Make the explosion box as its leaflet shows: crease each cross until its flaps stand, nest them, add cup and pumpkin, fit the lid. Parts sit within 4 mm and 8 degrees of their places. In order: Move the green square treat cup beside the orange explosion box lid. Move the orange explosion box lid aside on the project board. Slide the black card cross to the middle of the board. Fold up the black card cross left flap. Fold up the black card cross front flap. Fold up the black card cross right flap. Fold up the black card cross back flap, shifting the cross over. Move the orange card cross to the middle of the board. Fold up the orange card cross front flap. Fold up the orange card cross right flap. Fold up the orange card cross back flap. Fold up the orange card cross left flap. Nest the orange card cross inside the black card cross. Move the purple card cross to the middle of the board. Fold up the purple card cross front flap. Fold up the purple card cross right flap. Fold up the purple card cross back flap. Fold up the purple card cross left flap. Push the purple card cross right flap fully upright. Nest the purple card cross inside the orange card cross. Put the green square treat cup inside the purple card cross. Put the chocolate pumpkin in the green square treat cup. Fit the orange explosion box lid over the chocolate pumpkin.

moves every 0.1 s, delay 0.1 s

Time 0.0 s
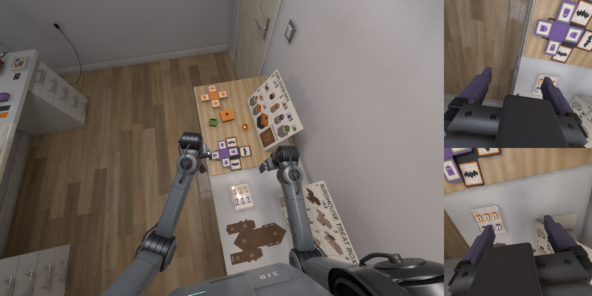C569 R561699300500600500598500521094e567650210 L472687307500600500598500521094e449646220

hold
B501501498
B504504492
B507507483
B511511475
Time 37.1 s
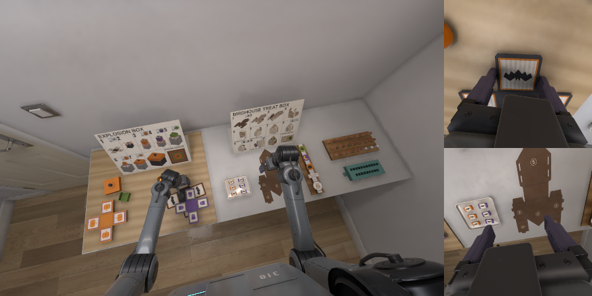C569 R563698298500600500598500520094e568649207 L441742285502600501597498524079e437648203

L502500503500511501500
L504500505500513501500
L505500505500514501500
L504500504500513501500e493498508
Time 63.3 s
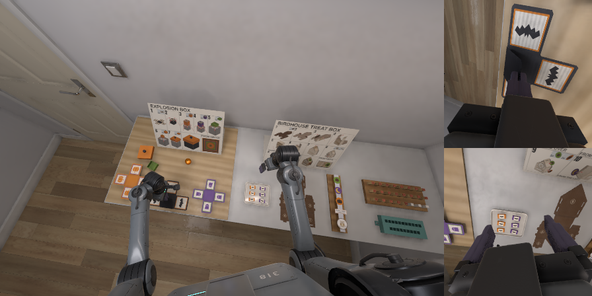C569 R564701301500600500598500519094e568652211 L423732268495597474514526595003e436651203

L496490478509500498500e507499465
L496494478515499498506e497495452
L496497479521500497506
L496500479524500497490
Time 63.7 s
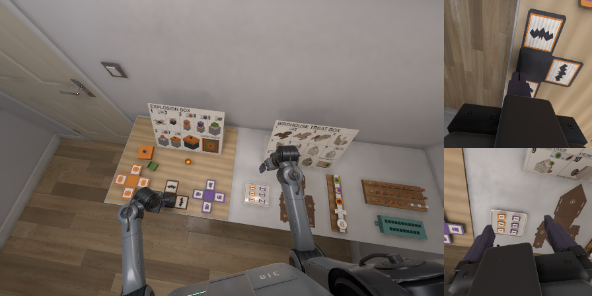C569 R564701302500600500598500519094e568652211 L422728259498600493514507599001e438651186

L497502481524502496500
L494501487517511496500
L490501496509521498500
L486500504504528499500e467493508
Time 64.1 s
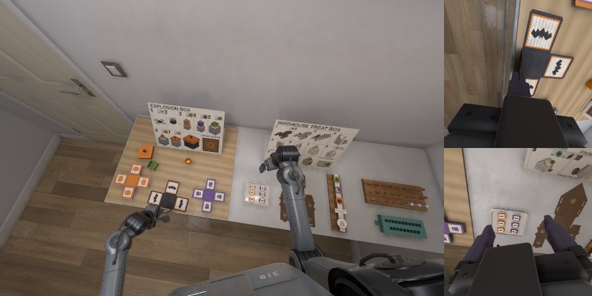C569 R564701301500600500598500519094e568652211 L420728252505598521525478594000e426641162

L485500506501532499500
L485500509500534500500
L487500511500534500500
L489500512500533500500
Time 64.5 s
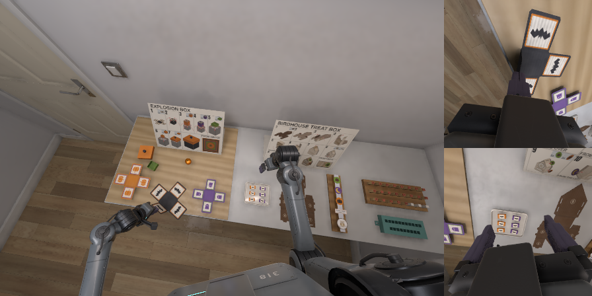C569 R564701301500600500598500519094e568652211 L413728256516597518566476571000e411639169

L490500513500533500500
L492500514499534499500
L494500515499533500500
L496500515500531500500
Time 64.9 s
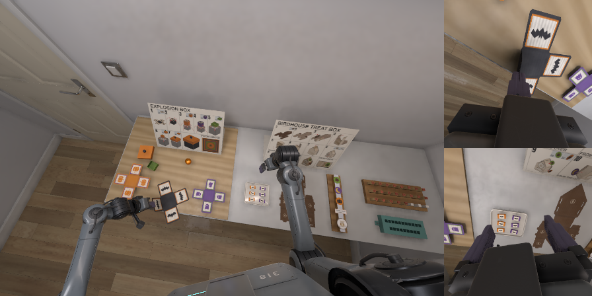C569 R563701301500600500598500519094e568652211 L409728262523597508593476529000e400637184

L498500514500530500500
L499500512500524500500
L500500509500517500500
L501501504500509500500
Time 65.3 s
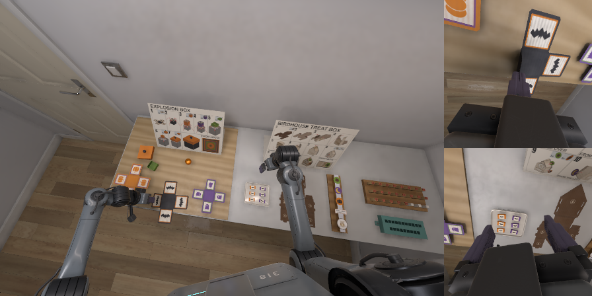C569 R564701301500600500598500519094e568652211 L409728268524597497596476488000e396635200

L501500501500503500500
L501500500
hold
hold
L500500500500500500522
